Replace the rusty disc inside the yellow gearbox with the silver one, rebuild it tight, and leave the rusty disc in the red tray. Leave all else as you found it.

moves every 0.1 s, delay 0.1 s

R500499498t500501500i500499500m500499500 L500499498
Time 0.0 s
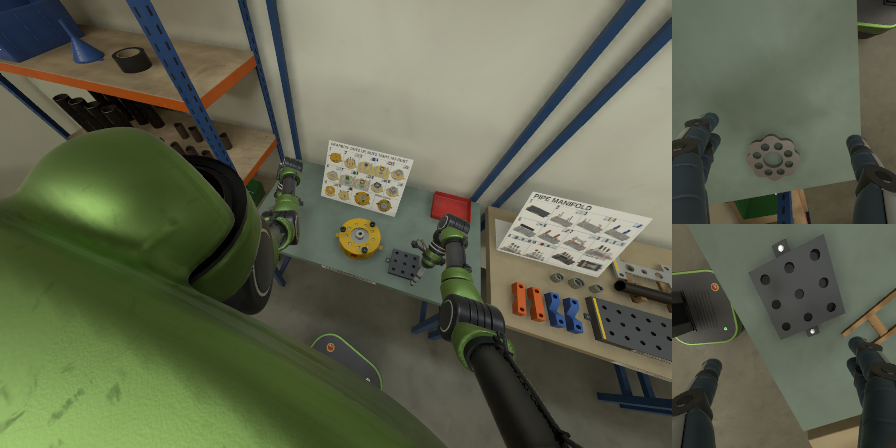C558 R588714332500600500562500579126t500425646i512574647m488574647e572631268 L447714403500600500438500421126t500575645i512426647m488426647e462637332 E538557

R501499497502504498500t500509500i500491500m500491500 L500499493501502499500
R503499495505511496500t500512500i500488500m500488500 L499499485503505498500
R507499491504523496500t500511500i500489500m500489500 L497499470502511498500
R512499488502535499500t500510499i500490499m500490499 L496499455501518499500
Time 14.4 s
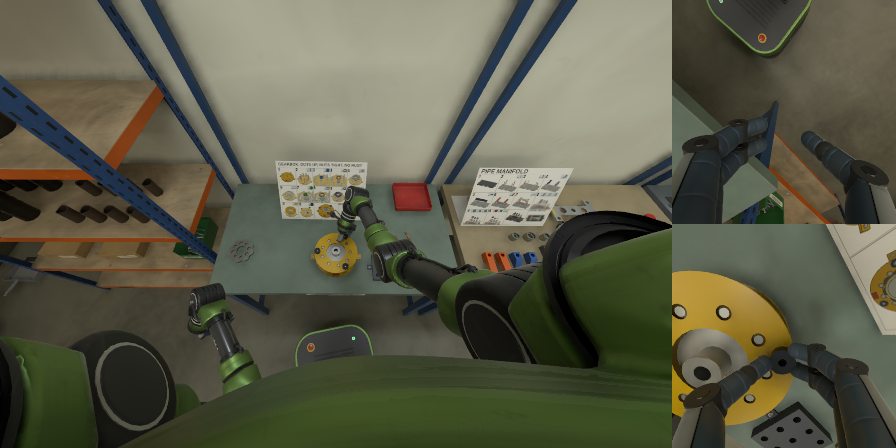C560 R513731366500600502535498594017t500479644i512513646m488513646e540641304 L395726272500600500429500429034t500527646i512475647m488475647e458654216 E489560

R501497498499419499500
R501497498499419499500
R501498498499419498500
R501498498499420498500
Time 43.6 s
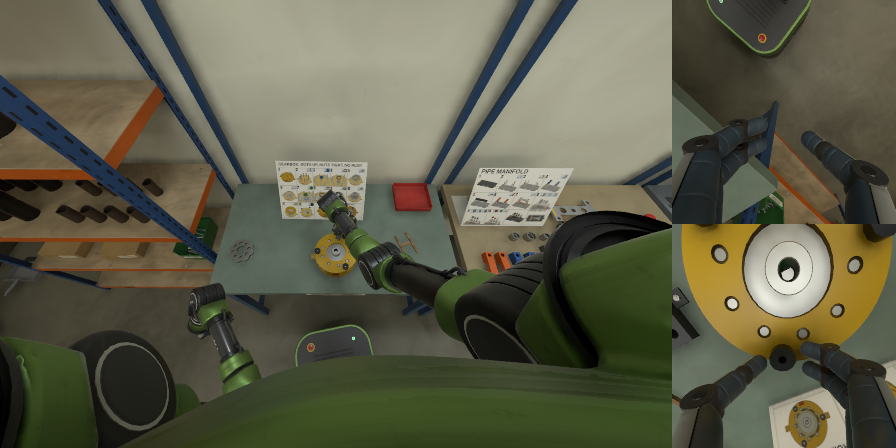C560 R513729366500600502417498556035t500474646i512525646m488526647e532641301 L395726272500600500429500429034t500527646i512475647m488475647e458654216 E489560

R502499498498581501500
R502500497498581501500
R501501497498580502500t500501500m500499500
R500501497498567502500t500505500i500496500m500495500
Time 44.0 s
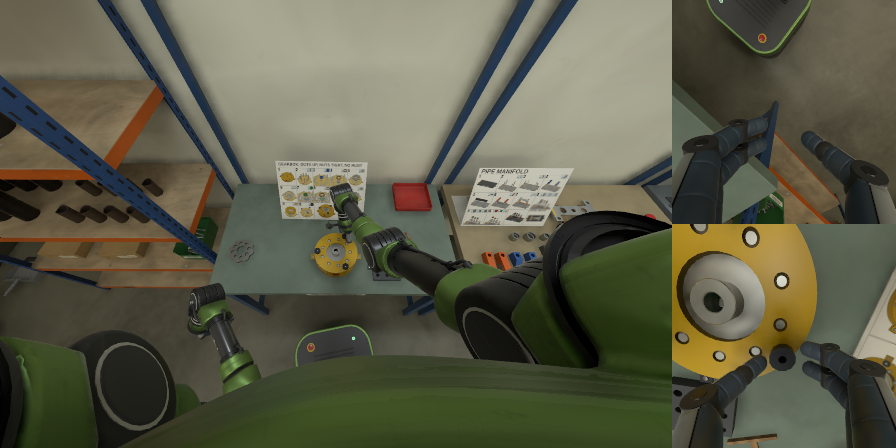C560 R513730366501600502492498600035t500474646i512525646m488526647e536638307 L395726271500600500429500429034t500527646i512475647m488475647e458654216 E489560

R500500498498547502500
R500500498499527502500t500505500i500496500m500495500
R500499499t500505500i500496500m500495500
Rt500501500i500496500m500495500
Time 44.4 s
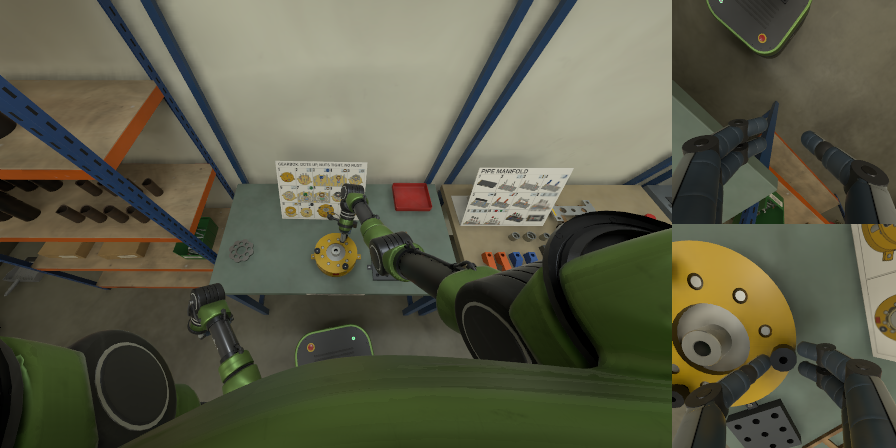C560 R513730365500600500534500594025t500479646i512521646m488520647e539640305 L395726272500600500429500429034t500527646i512475647m488475647e458654216 E489560

Ri500496500m500495500
Ri500496500m500495500
Ri500495500m500495500
R500499499500494500500t500502500i500499500m500499500
R500500499500473500500t500517493i500490496m500490495
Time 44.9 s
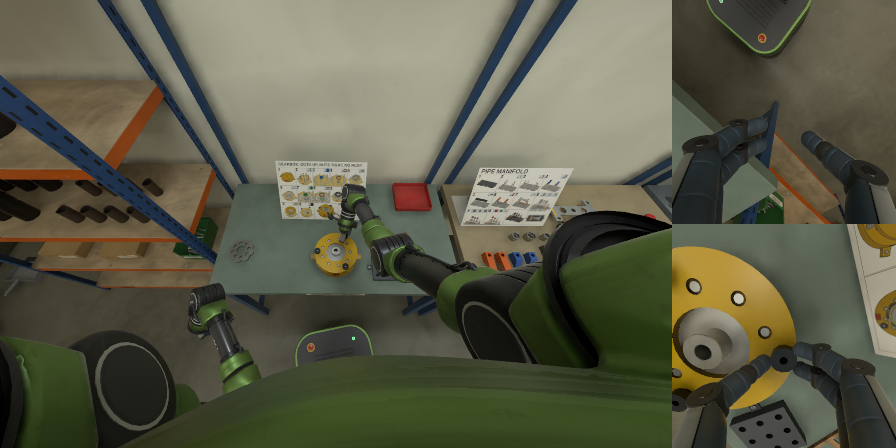C560 R513730365500600500534500594021t500478646i512517647m488515647e539640305 L395726272500600500429500429034t500527646i512475647m488475647e458654216 E489560

R500500499500449500500t500529485i500480491m500480490
R500499499500431500500t500536479i500473487m500474487
R499498500500423500500t500534481
R499498500500420499500
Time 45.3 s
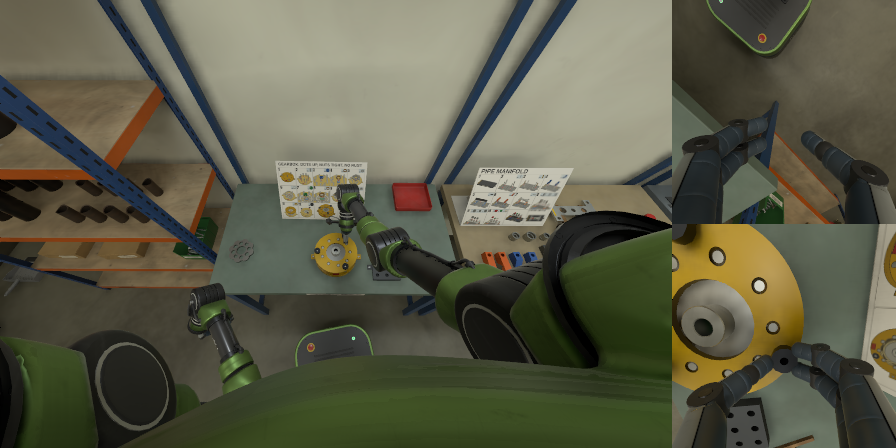C560 R513730365499600501481499598017t500482644i512516646m488514646e534637308 L395726272500600500429500429034t500527646i512475647m488475647e458654216 E489560

R499498499500420499500t500532482i500474487m500474487
R499498499500419499500
R499498498500419499500
R499498498500419498500
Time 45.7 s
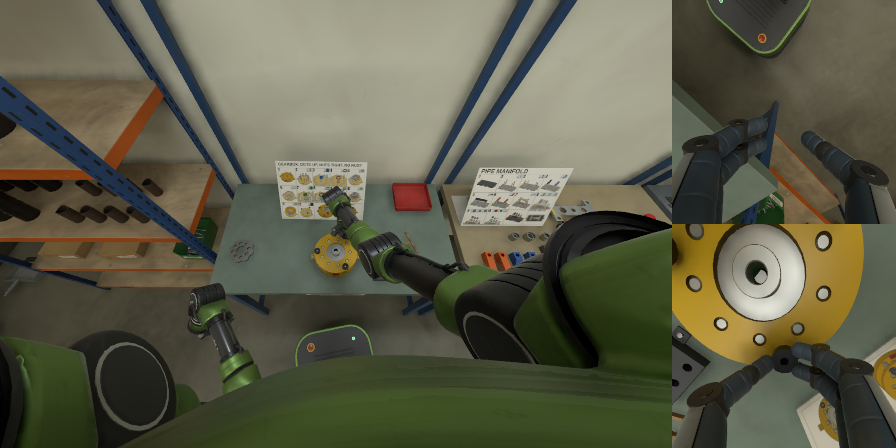C560 R512730366498600500412498548017t500482644i512516646m488514646e531642299 L395726272500600500429500429034t500527646i512475647m488475647e458654216 E489560

R500498497501419498500
R500498497501419499500
R500498497501419499500
R501498496501419499500
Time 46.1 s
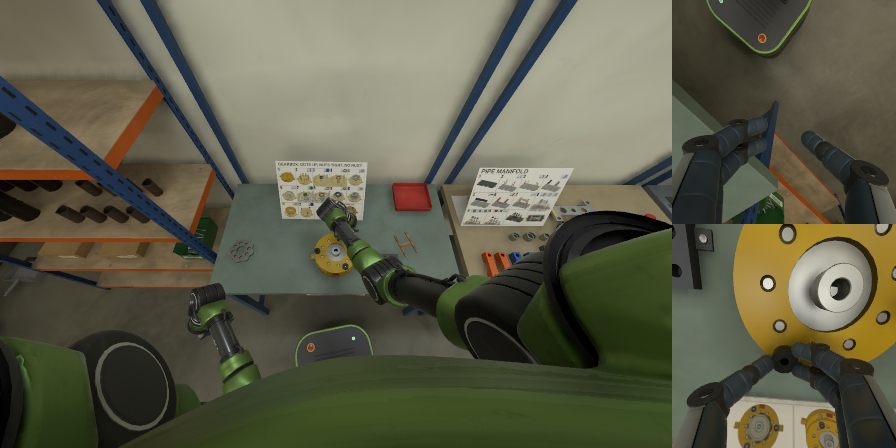C560 R512730365499600499408498461017t500481644i512516646m488514646e537650284 L395726271500600500429500429034t500527646i512475647m488475647e458654216 E489560

R501498496502420499500
R501498496502426500500
R502498497502431500500
R502498497503446500500
